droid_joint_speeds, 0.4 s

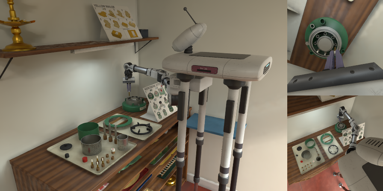R joints 49 99 -87 56 -84 98 -125, 856 -234 1037, 0 0 -100, 74 67 0, 6. Torso joints 665. Base. Camera -401 1225 1613, 57 -76 -31, -80 -59 -2

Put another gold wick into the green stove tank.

[0.01, -0.09, -0.05, 0.06, -0.05, -0.10, 0.03, 1.00, 0.000, 0.000, 0.000, 0.000]
